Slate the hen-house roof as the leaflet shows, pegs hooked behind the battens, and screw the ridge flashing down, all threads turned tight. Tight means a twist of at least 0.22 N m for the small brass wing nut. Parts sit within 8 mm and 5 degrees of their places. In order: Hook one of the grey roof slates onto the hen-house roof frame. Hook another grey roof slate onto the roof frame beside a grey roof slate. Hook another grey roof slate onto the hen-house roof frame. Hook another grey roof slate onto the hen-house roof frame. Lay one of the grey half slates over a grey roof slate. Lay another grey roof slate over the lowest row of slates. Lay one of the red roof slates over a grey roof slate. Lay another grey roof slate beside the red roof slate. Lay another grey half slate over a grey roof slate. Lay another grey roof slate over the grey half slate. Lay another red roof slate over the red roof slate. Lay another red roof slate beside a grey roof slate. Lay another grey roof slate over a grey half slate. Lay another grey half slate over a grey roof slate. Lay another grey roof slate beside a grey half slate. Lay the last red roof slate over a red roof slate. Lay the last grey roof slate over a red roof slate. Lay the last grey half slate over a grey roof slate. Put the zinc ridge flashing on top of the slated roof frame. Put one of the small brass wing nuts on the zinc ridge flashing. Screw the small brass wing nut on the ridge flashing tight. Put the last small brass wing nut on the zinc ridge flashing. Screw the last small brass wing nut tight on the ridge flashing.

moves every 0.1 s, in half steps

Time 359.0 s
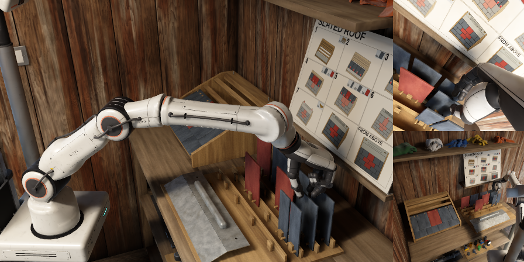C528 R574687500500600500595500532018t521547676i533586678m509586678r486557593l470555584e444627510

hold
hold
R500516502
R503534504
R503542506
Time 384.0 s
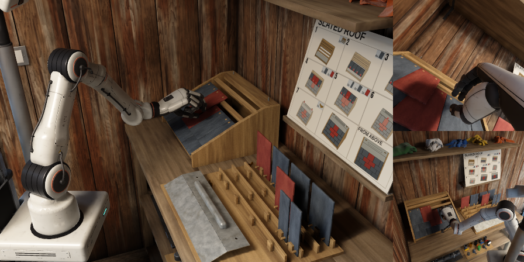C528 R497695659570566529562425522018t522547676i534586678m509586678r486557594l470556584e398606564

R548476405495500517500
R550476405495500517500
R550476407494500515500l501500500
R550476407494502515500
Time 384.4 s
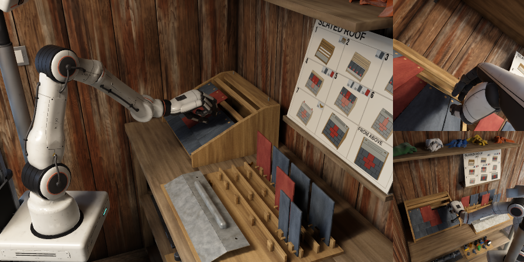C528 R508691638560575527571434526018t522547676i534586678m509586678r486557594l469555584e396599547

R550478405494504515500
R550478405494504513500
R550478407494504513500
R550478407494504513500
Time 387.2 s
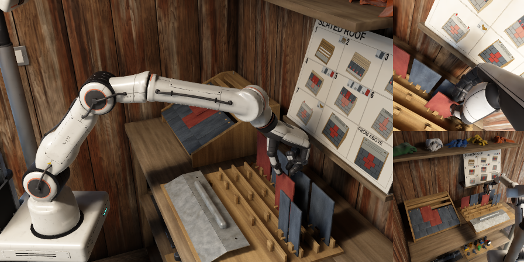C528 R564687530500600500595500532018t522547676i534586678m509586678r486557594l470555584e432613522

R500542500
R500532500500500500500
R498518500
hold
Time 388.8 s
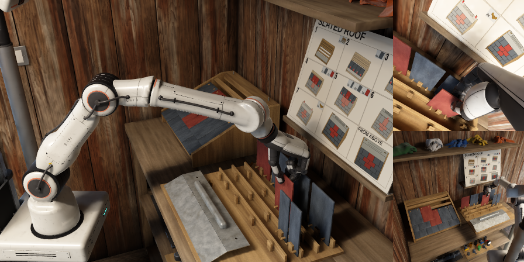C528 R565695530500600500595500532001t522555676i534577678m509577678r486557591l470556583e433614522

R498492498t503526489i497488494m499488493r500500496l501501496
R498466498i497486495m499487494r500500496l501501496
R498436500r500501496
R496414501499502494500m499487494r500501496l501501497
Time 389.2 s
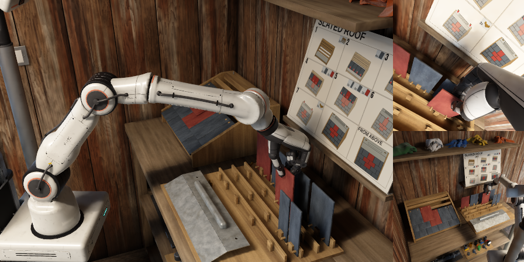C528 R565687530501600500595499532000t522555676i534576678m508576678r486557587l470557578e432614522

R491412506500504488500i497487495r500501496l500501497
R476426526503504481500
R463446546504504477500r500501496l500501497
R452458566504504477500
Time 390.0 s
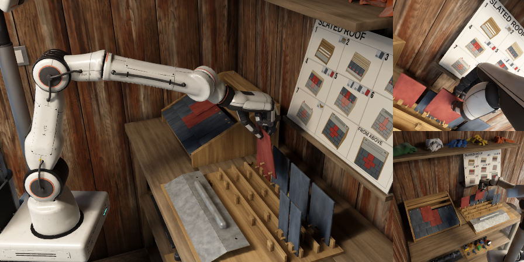C528 R548666556532595506591468527000t522555676i534576678m508577678r486560580l469559572e400598528

R434472581511500478500
R436474579511500478500
R436474581510498476500
R436474581510496476500
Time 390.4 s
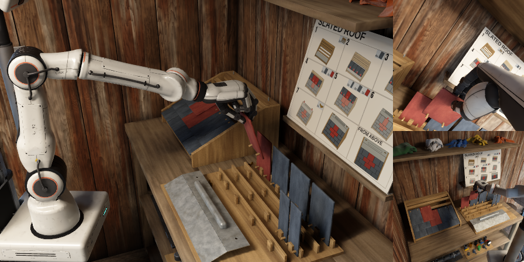C528 R535661575549586513583449524000t522555676i534576678m508577678r486560579l469559572e383595528

R436474583512496476500
R437476587512496476500
R439478589513494478500
R443482588511494478500
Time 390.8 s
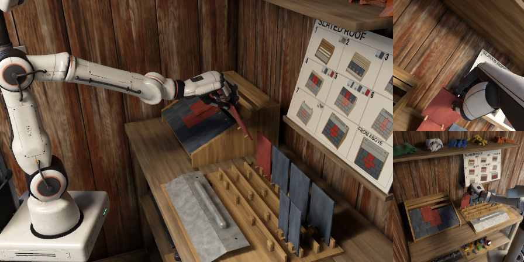C528 R523656594564574521571433521000t522556675i534577678m508577678r486560579l469559572e374595525

R444488592511492478500
R450494591511492478500t502524491i497486494m499486493r500501500
R454498594511492478500
R461504599509494480500
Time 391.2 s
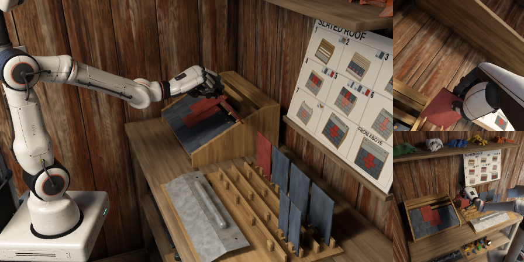C528 R513655615574561529558421519000t521555676i534577678m508577678r486561579l469559572e376595525

R468510602509494480500
R474514601509496478500
R476516601507496479500
R476514601507496479500
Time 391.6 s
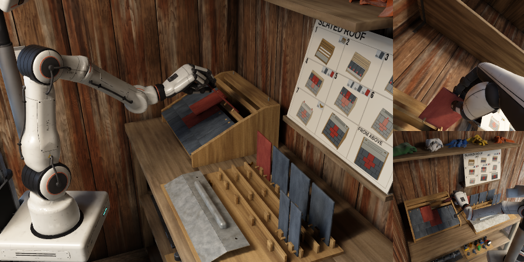C528 R507657638581548533545412516000t521555676i534576678m508577679r486561579l469559572e388596538

R475514599506498477500
R473516598506500477500
R473520598508500476500
R479530584510502474500
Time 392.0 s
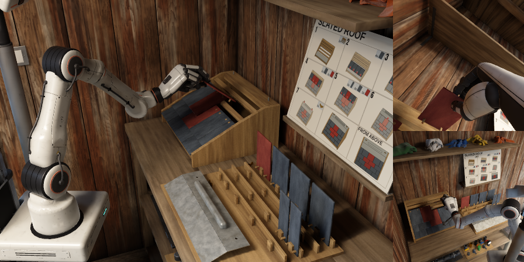C528 R502661660588532534530405511000t521556676i534577678m508577679r486561579l469559572e397603559

R486542567510504472500
R500550538507504481500
R512546512505502491500
R512524498t503523491m500485491
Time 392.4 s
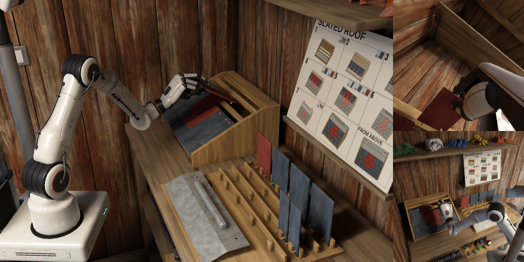C528 R503671668592520533519402506000t521556676i534577678m508577679r486561580l469559572e405615576

R504504497
R498496498500500498500
hold
hold
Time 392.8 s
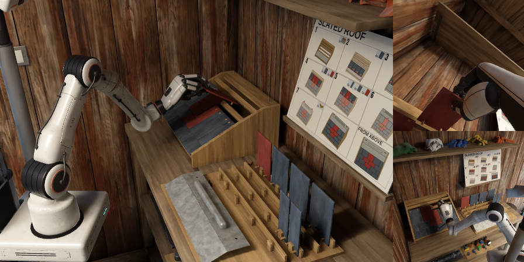C528 R503671668592520533519402507000t522556675i534577678m510577678r486561579l469559572e406616577

hold
R499496496502500498500
R506502497
R514512500502502500500
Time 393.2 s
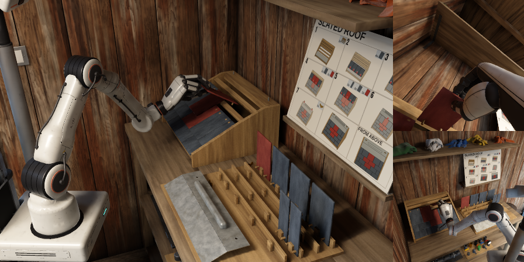C528 R504672668592520533519402506000t522556675i534577678m510577678r486561579l469559572e406617577

R516518501502504500500
R510520500502502498500
R502516500502498498500
R500514500502496500500
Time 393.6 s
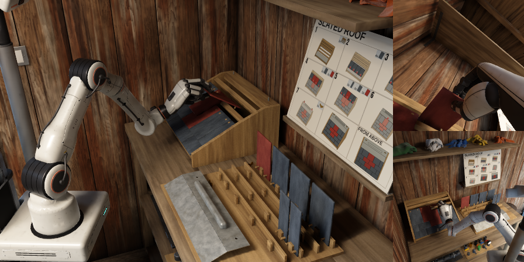C528 R507677668592519533519402505000t522556675i534577678m510577678r486561579l469559572e408620580

R498514500500494498500
R498516500500494498500
R493518497500494500500
R485522492499496504500
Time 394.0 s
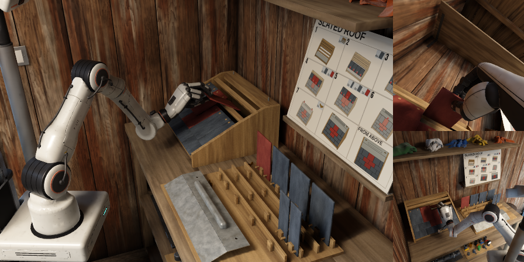C528 R506681668591520536519402507000t522556675i534577678m510577678r486561580l469559572e410621581

R478528489497496509500
R476536490496498511500
R479540493494500513500
R483542495494502513500
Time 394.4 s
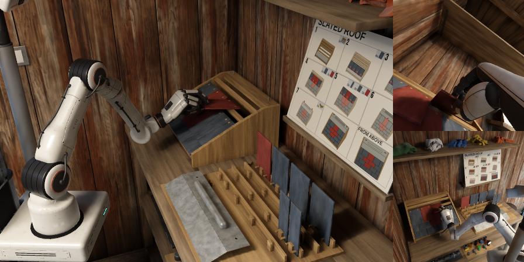C528 R501690667589529536527404510000t522554676i534575678m510575677r486561579l469559572e408621581

R489530496496504511500
R493516497
Ri497489496m498489495
hold
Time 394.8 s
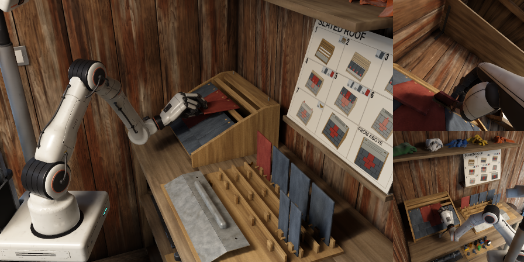C528 R500694667588532535530405511001t521552676i533575677m509575676r486561579l469559572e407621582

hold
R502508500497504509500t502514496i499494498m500494498
R504518501494508515500t501500500i501500500m501500500
R504524501494506513500t500500499i500501500m501501500
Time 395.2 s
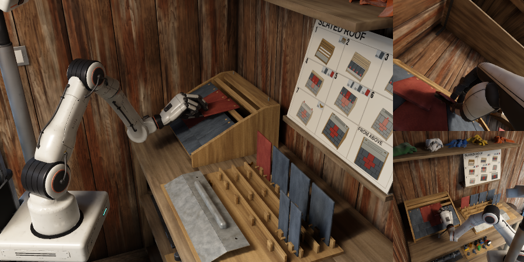C528 R501697667587538531536407512006t521547678i534575678m509576677r486561579l469559572e406621582

R502528498497504509500t500501499i500502500m500502500
R493524495t500503499i500503500m500502500
R482518491t500503499i500503500m500502500
R474518488t500498499i500508500m500506500r500500504l501498505
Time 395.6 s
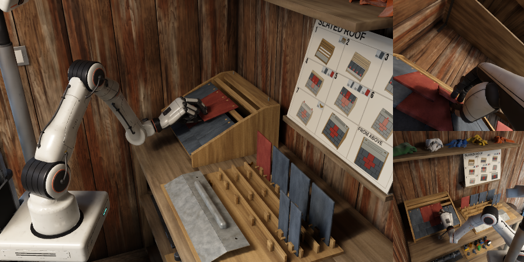C528 R499702666587539530538408512011t522549677i534580678m510582678r486561580l469559572e406622584

R468514487i500509499m499506500r500499506l500498505
R459502484498500502500t500495500i499508499m499506500r500495507l501498508
R458488478498498502500t500494501i499502501m499502501r500497507l501498506
R488478461499494508500t500499501i500499501r500501505l500500504
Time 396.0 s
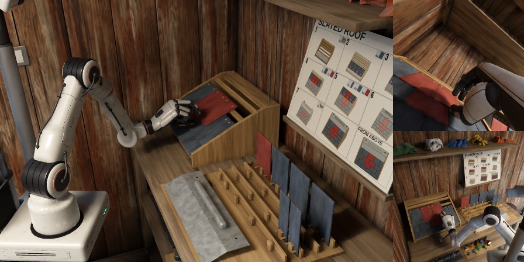C528 R491702662586541531539409513022t521544676i533588678m509587678r486557589l469556581e402620583

R523476440500488514500t500502500m500499500r500501505l500500502
R544476420502488514500t500503500r500500503l501500503
R548478409502492512500l501500502
R550476405502494512500r500499502l501500502
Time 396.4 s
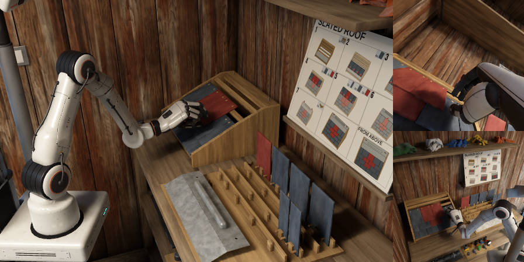C528 R500698645579549537547413516018t522547677i534587678m509586678r486558593l470556584e404609567

R549476403502496512500l500499501
R548476405502498510500
R550476405502498510500
R550474407500500510500
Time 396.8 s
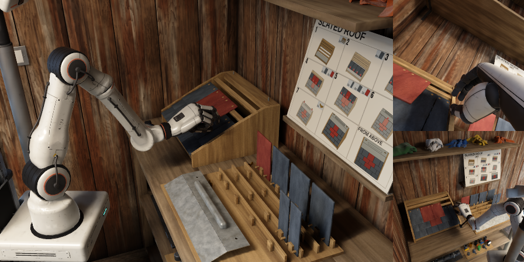C528 R510693624573555540554417516018t522547677i534587678m509586678r486557594l469555585e403602551

R552474407499502508500
R550476409499504508500
R554476408499504508500
R552474411497504507500
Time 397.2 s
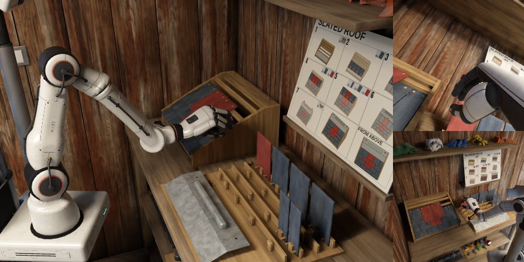C528 R522689604570561539560421516018t522547677i534587678m509586678r486557594l469555585e400599539

R552476411495506505500
R555478412493506505500
R557478412493506505500
R559478416493504505500
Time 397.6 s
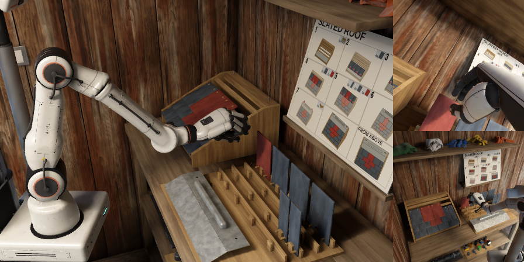C528 R534685585568566533564425518018t522547677i534587678m509586678r486557594l469555585e399598533

R562480417491504506500
R568480420489506506500
R569482426489506506500
R574488429489506508500
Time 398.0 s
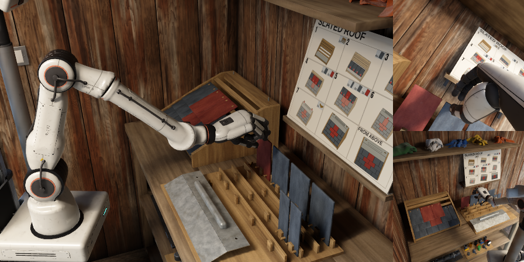C528 R550682568565572526568430522018t522547677i534587678m509586678r486557594l469555585e403599530

R575498439489506510500
R560514470491502508500
R542528495495500505500
R519522507
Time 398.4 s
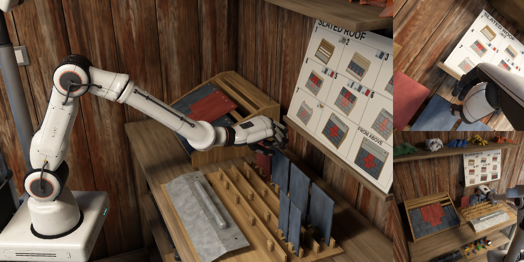C528 R562687562560577521573437525018t522547677i534587678m509586678r486557594l469555585e413602529

hold
R496496503
hold
R500502502t500497500i500502500m500502500
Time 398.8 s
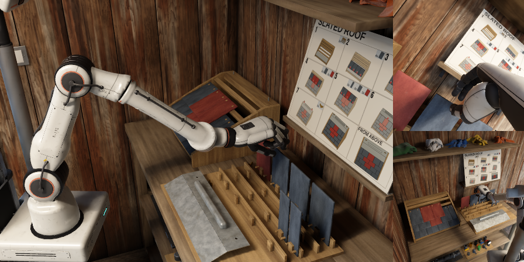C528 R562687562561577521573436525018t522547677i534587678m509586678r486557594l469555585e414603529

R507512507
R514528512t500498500
R514542510
R507544505
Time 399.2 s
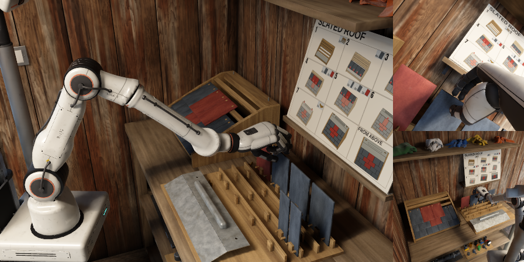C528 R565694564560577521573436525023t521544677i534588678m509588678r486557594l469555585e419605530

R500528500
R498508498
hold
R498496498498500500500
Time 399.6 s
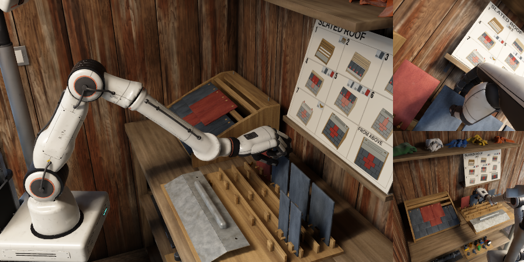C528 R565697564561577521573436525023t521544677i534589678m509588678r486557594l469555585e422607530

hold
hold
Rt500503500i500497500m500498500
Rt500505500i500494500m500495500
Rt500505500
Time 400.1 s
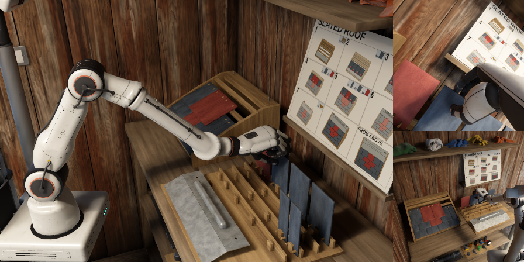C528 R565697564560577521573436525018t521547677i534586678m509586678r486557594l469555585e421607530

Rt500505500i500494500m500495500
Rt500504500i500494500m500495500
Rt500499500i500499500m500495500
Rm500495500
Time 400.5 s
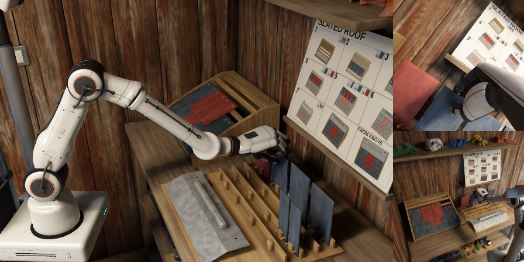C528 R565696564560577521573436525010t521549677i534581679m509580678r486557594l469555585e421607530

Rt500507498i499495498m500498499r500500499
Rt501518495i498489497m500495497r500501496l501501497
Rt503527490i497486495m499491494r500500496l501501496
R498494498t503528490i497486495m499489494r500500496
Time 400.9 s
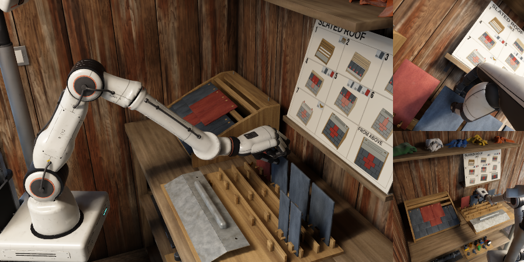C528 R565697564560577520573437525005t521552676i534579678m509579677r486557590l470556582e421607530

R498468498i497486495r500500496l501501496
R496436499r500500496
R478414491503500493500r500501496l501501497
R461412484504500487500r500501496l500501497
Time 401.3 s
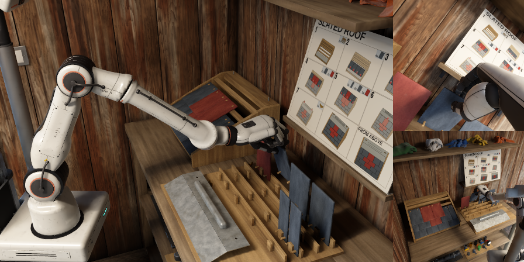C528 R562684563562576521572435524001t521554676i533576677m508577676r486558586l470557577e415603530

R461408484507500479500
R468406487510502474500t503525490r499501496l500501497
R465406494512504476500
R454404501513504480500m499489495r499501497l500501497
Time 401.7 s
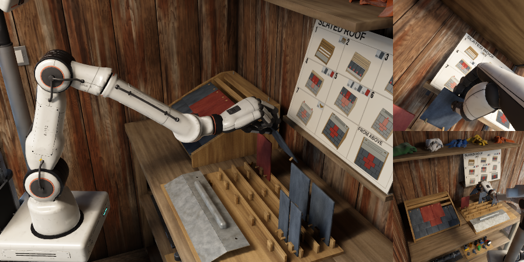C528 R555663561574562525560422517001t521555676i534576678m509578677r486558581l470559574e401598528

R436420516514502484500
R424438530512500488500t503524491r500502498
R413464540513498492500
R410486547511494494500
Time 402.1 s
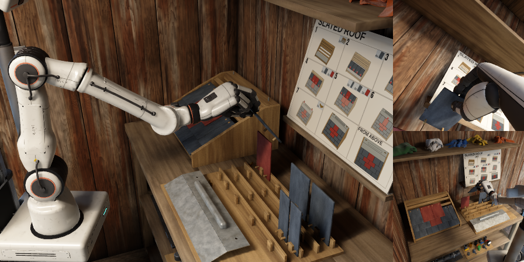C528 R538652569579554530554416510001t521555676i534576678m508578677r486560580l469559572e385595528

R411504553509492494500
R414512558507492493500
R420514568507490491500
R431512578506490489500
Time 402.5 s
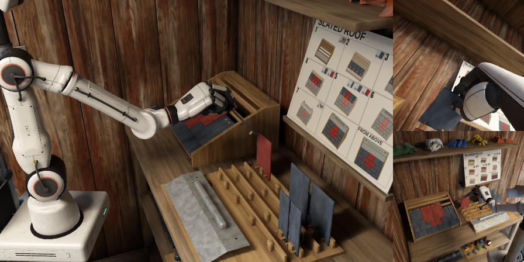C528 R520654583580547537548412508001t521555676i534576678m508578677r486560579l469559572e375595526

R451510589506492487500
R468508600504492485500
R478510605502494486500
R482512604502496486500
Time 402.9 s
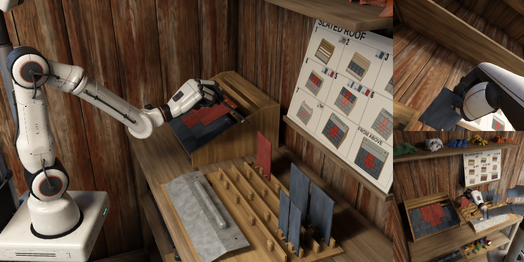C528 R514657605583538540538408508001t521555676i534576678m508578677r486560579l469559572e382595529

R484516602502498486500
R486516603499498484500
R489512605499500484500
R490510603501502484500
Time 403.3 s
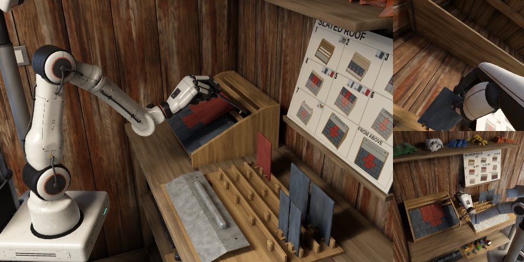C528 R512659628587529539528404509001t521555676i534577678m508578677r486560579l469559572e396598543

R493518596501508484500
R498528585501512484500
R505540556502508488500
R513542518501504494500
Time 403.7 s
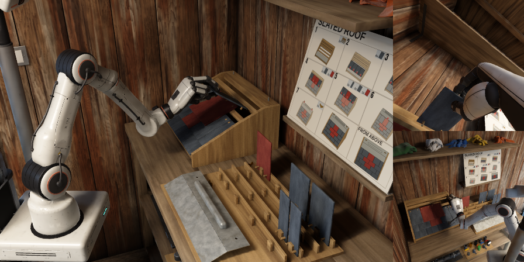C528 R513667644592520532519402507001t521555676i534577678m508578677r486560579l469559572e406607561

R510526498
hold
R497496496502498498500
hold
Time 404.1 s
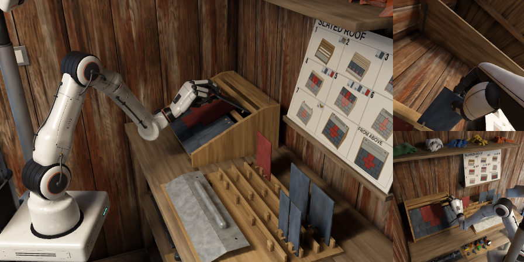C528 R514669643592519533518402506001t521555676i534577678m508578677r486560579l469559572e409610564

hold
hold
hold
hold
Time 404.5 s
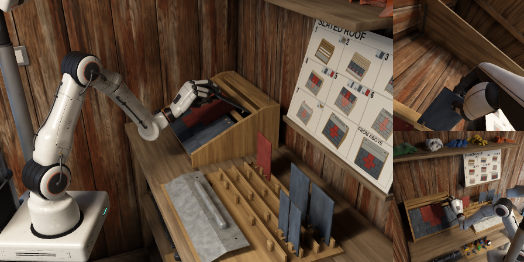C528 R514669643592519533518402506001t521555676i534577678m508578677r486560579l469559572e409610564

R499496496
hold
hold
R498496498
hold
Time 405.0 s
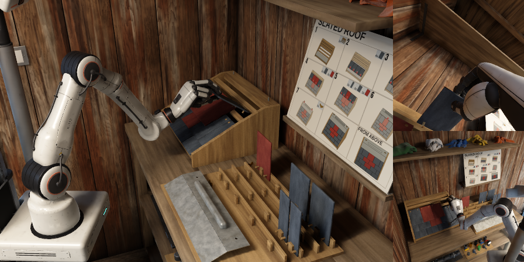C528 R514669643592519533518402506001t521555676i534577678m508578677r486560579l469559572e409609564

R502504500
R512522500502502500500i497487495m500488493r499501500
R514530502
R508526501
